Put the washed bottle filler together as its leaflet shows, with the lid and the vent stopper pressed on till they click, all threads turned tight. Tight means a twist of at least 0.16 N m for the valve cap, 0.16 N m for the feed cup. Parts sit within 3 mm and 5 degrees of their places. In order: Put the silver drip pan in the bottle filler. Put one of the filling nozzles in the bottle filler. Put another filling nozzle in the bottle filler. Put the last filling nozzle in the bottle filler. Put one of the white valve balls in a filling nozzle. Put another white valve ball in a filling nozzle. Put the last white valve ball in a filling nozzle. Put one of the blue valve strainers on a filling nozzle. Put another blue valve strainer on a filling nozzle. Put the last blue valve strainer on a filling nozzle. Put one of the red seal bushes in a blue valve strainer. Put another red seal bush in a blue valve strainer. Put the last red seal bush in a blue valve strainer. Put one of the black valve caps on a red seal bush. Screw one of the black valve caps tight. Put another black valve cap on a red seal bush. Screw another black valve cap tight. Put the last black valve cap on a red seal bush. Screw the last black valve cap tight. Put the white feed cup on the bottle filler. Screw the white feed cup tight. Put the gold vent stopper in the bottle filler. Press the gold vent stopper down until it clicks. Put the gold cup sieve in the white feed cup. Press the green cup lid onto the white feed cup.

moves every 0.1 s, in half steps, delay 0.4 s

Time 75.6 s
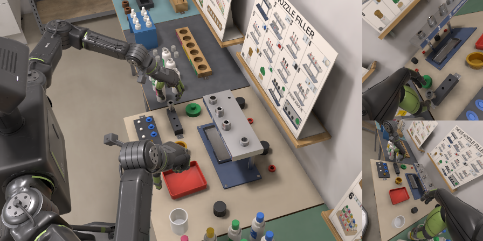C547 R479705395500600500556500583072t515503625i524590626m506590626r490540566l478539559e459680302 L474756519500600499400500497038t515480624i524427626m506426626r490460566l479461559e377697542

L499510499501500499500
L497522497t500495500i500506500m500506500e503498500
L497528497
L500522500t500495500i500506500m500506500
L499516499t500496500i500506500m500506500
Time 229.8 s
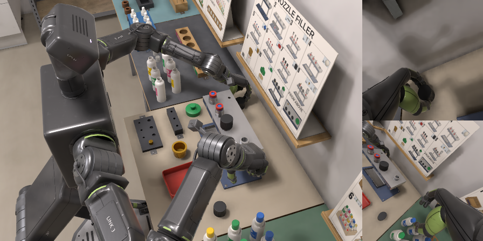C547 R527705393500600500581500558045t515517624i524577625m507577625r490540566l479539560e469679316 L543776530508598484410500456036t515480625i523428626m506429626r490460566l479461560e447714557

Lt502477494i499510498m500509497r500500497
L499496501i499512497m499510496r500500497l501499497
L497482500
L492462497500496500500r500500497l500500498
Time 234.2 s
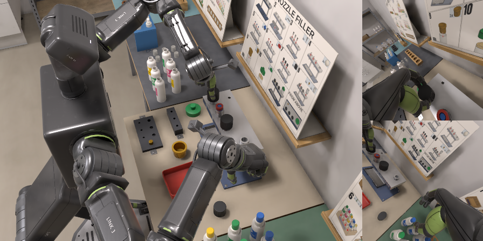C547 R527705393500600501581500558045t515517624i524577625m507577625r490540566l479539560e469679316 L513728495518598498502498400033t515478624i524430625m506431625r490457556l478458551e468657532

L500500503497606500500
L501500501499606499500
L501500501499606499500e425530572
L501500499499598499500
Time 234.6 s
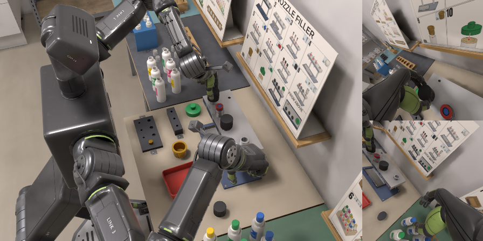C547 R527705393500600501581500558045t515517624i524577625m507577625r490540566l479539560e469679316 L513728495516598491462498407033t515478624i524430625m506431625r490457556l478458551e460657542

L500500500499592499500e442520544
L500500500497584500500
L500500500497576500500
L501500499499572499500
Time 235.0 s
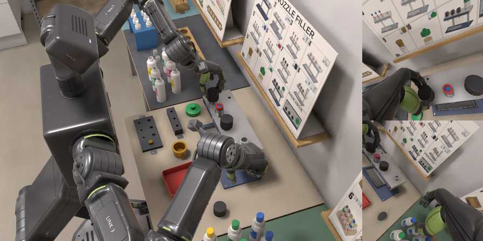C547 R527705393500600500581500558045t515517624i524577625m507577625r490540566l479539560e469679316 L513728495504598483408497461033t515478624i524430625m506431625r490457556l478458551e445662557

L501500499499570499500
L501500499499572499500e511560512
L499500499499572499500e527584506
L499500499499582501500e542580492
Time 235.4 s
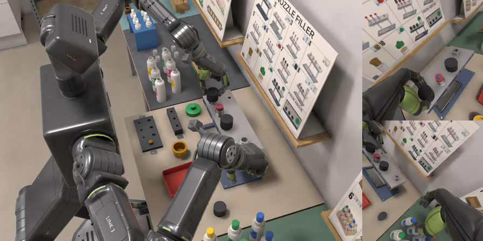C547 R527705393500600500581500558045t515517624i524577625m507577625r490540566l479539560e469679316 L513728495494598483402497520033t515478624i524430625m506431625r490457556l478458551e439666562

L499500499500592500500
L497500497499600499500
L497498494500604500500
L497500494500608500500e585514433
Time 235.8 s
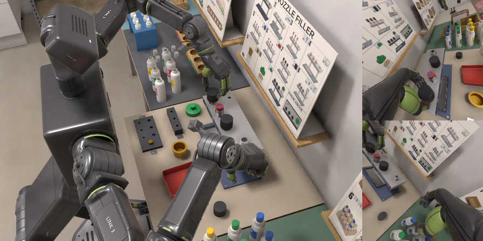C547 R527705393500600500581500558045t515517624i524577625m507577625r490540566l479539560e469679316 L514728495485598490432497573033t515478624i524430625m506431625r490457556l478458551e444681562

L496500496500608500500e582496424
L495500497500606500500
L495500497500606500500e563490420
Re499490501 L495500497500608500500e553478421
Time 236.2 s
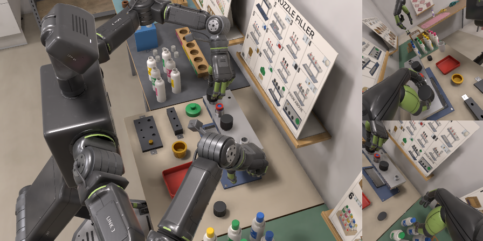C547 R527705393500600500581500558045t515517624i524577625m507577625r490540566l479539560e469679316 L514729494482598501491498600033t515478624i524430625m506431625r490457556l478458551e460687552

L493500498501608499500e545456425
L493500498501608499500e531434429
L493498501501606499500e519430437
L491496502503578500500t499477494i498510498m500507498
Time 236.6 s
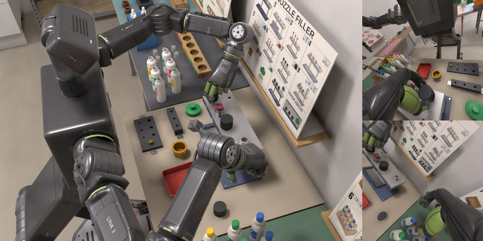C547 R527705393500600500581500558045t515517624i524577625m507577625r490540566l479539560e469679316 L513729494488599512564498577032t517478624i524430625m506432625r490457556l478458551e473684536

L494496503503536500500
hold
L496496501501502499500
hold
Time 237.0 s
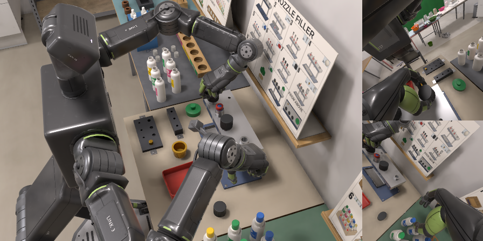C547 R527705393500600501581500558045t515517624i524577625m507577625r490540566l479539560e469678316 L513729494501598517600498507033t517479624i524431625m506433625r490457556l478458551e477673525

Lt500478495
L497496503490502498500t500489498i500505499m500503499e494494508
L497496508470504500500t500501500i500499500m500499500e487492525
L498496510470502500500t500502500i500498500m500498500e486488523
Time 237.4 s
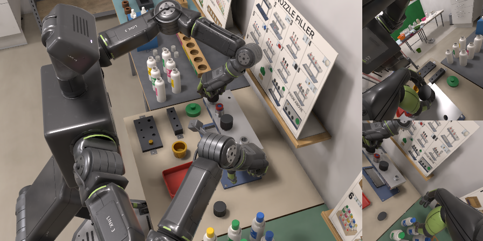C547 R527705393500600500581500558045t515517624i524577625m507577625r490540566l479539560e469678316 L513729494501599517600499502033t516479624i523431625m506433625r490457556l478458551e478673524

L498498507486498499500t499504500i499495500m500495500
L500498503497486500500t499504500i500494500m500492500r500502502l500501502
L501498501500470500500r500501503l501503503
L501498504501444499500t499500500r500502507l501502505
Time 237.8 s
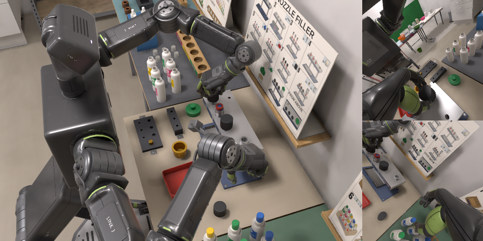C547 R527705393500600501581500558045t515517624i524577625m507577625r490540566l479539560e469678316 L513729494500600504600500500036t516481625i523430625m506432625r490457556l478458551e476671528

L498500504501414499500r500500505
L497498503501396499500t500498500r500500502
L497498503500390500500r500500502l500500502e449496569
L497496503500392500500
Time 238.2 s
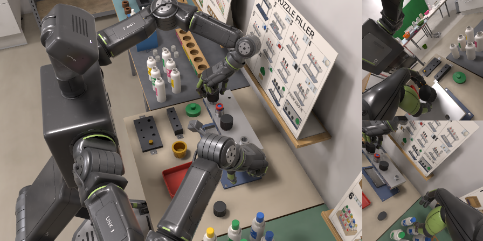C547 R527705393500600501581500558045t515517624i524577625m507577625r490540566l479539560e469678316 L513729494500600501599500516046t516485625i523424625m506424625r490458558l478461554e474672531

L497496500500392500500r500500502l500500502e430482568
L497496500499390499500r500500502
L497498500500390497500e425468551
L496498501501394499500r500501501l501500501e429452534
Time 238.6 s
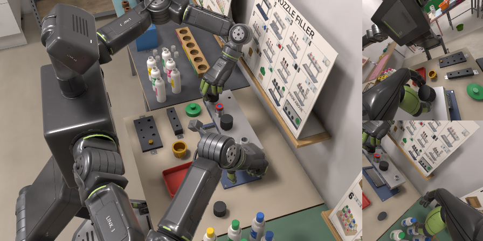C547 R527705393500600500581500558045t515517624i524577625m507577625r490540566l479539560e469678316 L513729495500600502560499580045t515483625i523423625m506423625r490459563l478461557e464672545

L497496500499398499500r500501501
L497496500499412499500e455428495
L497498500499434499500
L497498500500452500500
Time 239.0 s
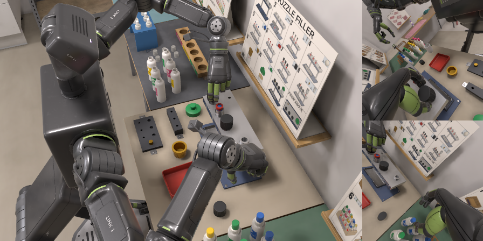C547 R527705393500600500581500558045t515517624i524577625m507577625r490540566l479539560e469678316 L513729495498600502475498597045t515483625i523423625m506423625r490459565l479461559e448665556

L499498499500458500500
L497498500501458499500
L496498501503460500500e500448457
L496498501501460501500e498476480
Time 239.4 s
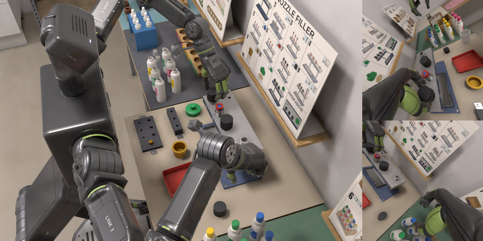C547 R527705393500600500581500558045t515517624i524577625m507577625r490540566l479539560e469678316 L513729494499600500432499573045t515483625i523423625m506423625r490460566l479461560e442651553

L499498501500456500500e501486486
L499498501500456500500e504488486
L499496501500458500500e506498495
L499498501500452500500e511514506
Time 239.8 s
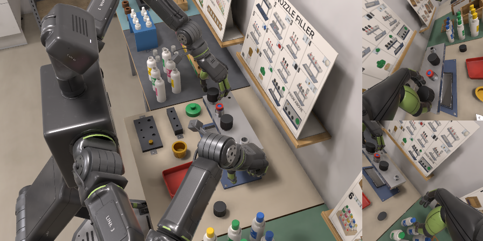C547 R527705393500600501581500558045t515517624i524577625m507577625r490540566l479539560e469678316 L513729494499600501413498550045t515483625i523423625m506423625r490460566l479461560e442640545

L499500501500430500500e526532511
L499498501500406500500e548546506
L500496503501394499500e565540482
L497498503503392500500t500495500i500505500m500505500
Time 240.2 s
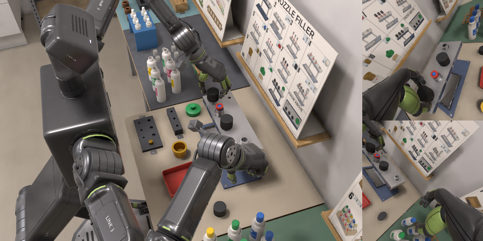C547 R527705393500600500581500558045t515517624i524577625m507577625r490540566l479539560e469678316 L513729495498600500402498520045t515483625i523423625m506423625r490460566l479461560e443640544

L497500503501392501500
L499500501501398501500t500495500i500505500m500505500e557492420
L496500501501436501500t500499500i500505500m500505500
L496498501501474501500m501500500
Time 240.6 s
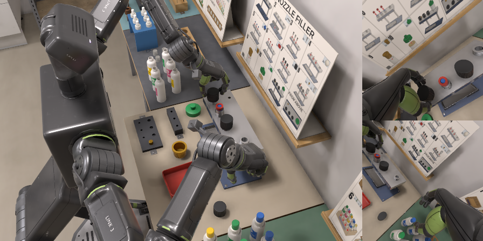C547 R527705393500600500581500558045t515517624i524577625m507577625r490540566l479539560e469678316 L514729495500600499411499454045t515483625i523423625m506423625r490460566l479461560e455647540

Lt501495499i500501500m500503499
Lt501486497i499504499m500506498r500500498l500500498
Lt501483496i499506498m499508497r500500497
L496500501500508500500t501483496i499507498r500500497l501500497
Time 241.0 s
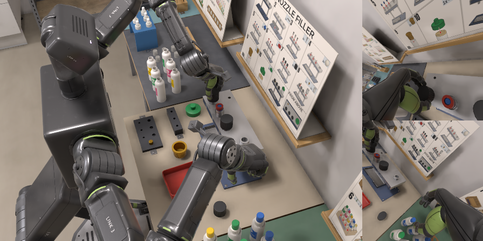C547 R527705393500600501581500558045t515517624i524577625m507577625r490540566l479539560e469678316 L514729495501600499452500412036t515480625i524429626m506427626r490460566l479461560e462646529

L499500501497546500500t501486497r500500497
L499498501497586500500r500500497l501499497e457506566
L499498501499606499500t500485497r500500497
L499498501499608499500t500484496i499508498m500508498r500500497l500500498e437524580
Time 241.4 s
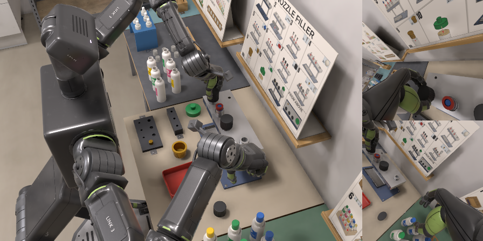C547 R527705393500600500581500558045t515517624i524577625m507577625r490540566l479539560e469678316 L514729495500600500452500412034t515477624i524429625m506428625r490460564l479461558e462646529

L499498499499604499500t500481495i499509498m500509497r500499497l500500498
L499498499499598499500t500479494l500500498
L499498499499588499500i499509498m501509497r500499498l500499498e459526544
L500498500499578499500
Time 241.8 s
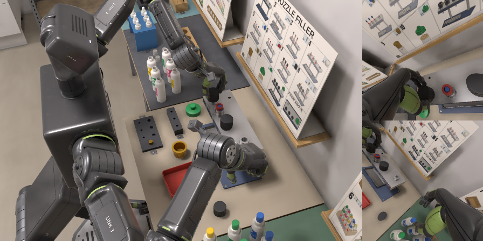C547 R527705393500600501581500558045t515517624i524577625m507577625r490540566l479539560e469678316 L514729495499600499410499457034t516478624i524430625m506429625r490460560l479460555e451649545

L501496499499570499500r499499498l500499499e484540530
L501496499499568499500e494568535
L501498499499570499500
L500498500499572499500
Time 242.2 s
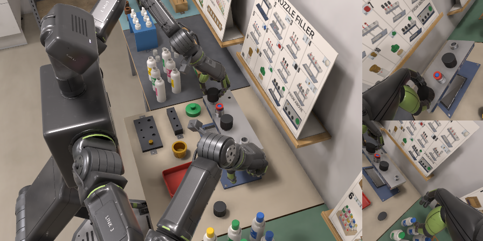C547 R527705393500600500581500558045t515517624i524577625m507577625r490540566l479539560e469678316 L513729495498600500403498525033t515478624i524430625m506429625r490459557l479460552e442655555

L500498497499576499500
L500498497499584501500
L500498497499592501500
L500498497499600501500e563532465
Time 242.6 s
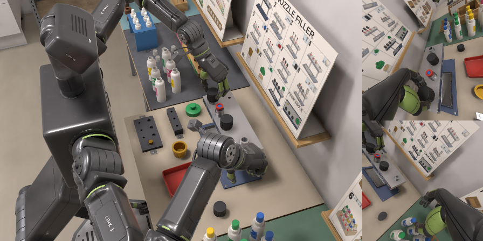C547 R527705393500600500581500558045t515517624i524577625m507577625r490540566l479539560e469678316 L513729495499600501428499569033t516478624i524431625m506430624r490458556l478459551e442668561

L499498496499608501500
L497498497500612500500e577516439
L497498497499612501500
L497498497499614501500t498479495m500508498r500499500l500499499e575508422
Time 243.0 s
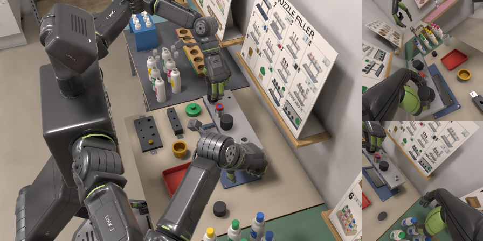C547 R527705393500600500581500558045t515517624i524577625m507577625r490540566l479539560e469678316 L513729495499600501482499598033t517478624i524431625m507430624r490458556l478459551e451677558

L497498497500604500500
L496496496501566501500
hold
Lt497479495
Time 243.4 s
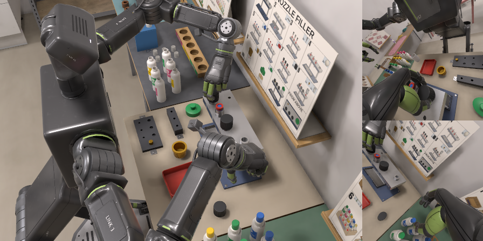C547 R527705393500600500581500558045t515517624i524577625m507577625r490540566l479539560e469678316 L513729495500600501560499580033t517478624i524430625m507429624r490458556l478459551e467680544

hold
L496498496500502500500t497484496i499507498m500507498
L496498496500504500500t499495499i500502500m500502500
L496498496501502501500t500501500i500499500m500499500
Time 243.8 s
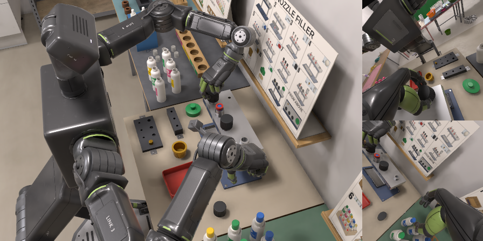C547 R527705393500600500581500558045t515517624i524577625m507577625r490540566l479539560e469678316 L513729495501600501586499552033t517478624i524430625m507429625r490457556l478458551e471680539

L497498497501484501500t500503500i500497500m500497500
L499498499501460501500t500504500i500495500m500495500e482496522
L499498501500430500500m500496500
L497498503500408500500i500498500e446496562
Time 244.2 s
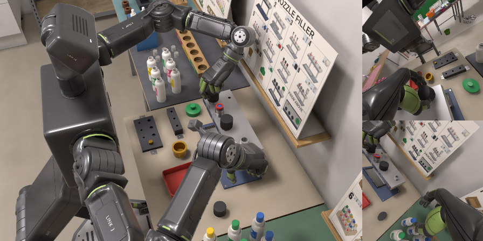C547 R527705393500600500581500558045t515517624i524577625m507577625r490540566l479539560e469678316 L513729495501600501586499551035t517479624i524429625m507429625r490457556l478458551e471680538

L496496504500396500500t499501500r500502502l500501501
L494496503500394500500i499499500r500501504l501502505e428486564
L496498501500396500500t498500500l500502504
L497498500500394500500r500501506l501502504e428470546
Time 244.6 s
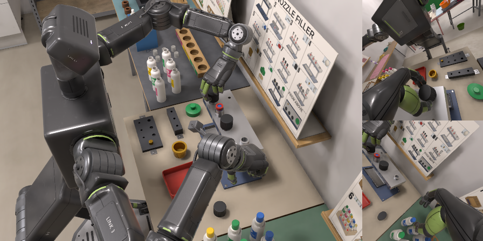C547 R527705393500600501581500558045t515517624i524577625m507577625r490540566l479539560e469678316 L514729494501600501562498579043t517483624i525425625m507424625r490457556l478458551e464680547

L497498500499404501500l501501504
L496496498497410500500r500501505l501500504e452452516
L496498498499418499500r500500502
L497496500500428500500r500500502e478438490
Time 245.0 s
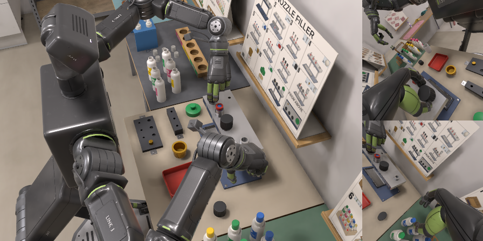C547 R527705393500600500581500558045t515517624i524577625m507577625r490540566l479539560e469678316 L514729495499600502489498599044t516483624i524424625m507424625r490459560l478460555e449675559

L497498500500434500500l500500501
L497498500500434500500e497458484
L497498500500432500500e507494493
L499498501501430501500e520522498
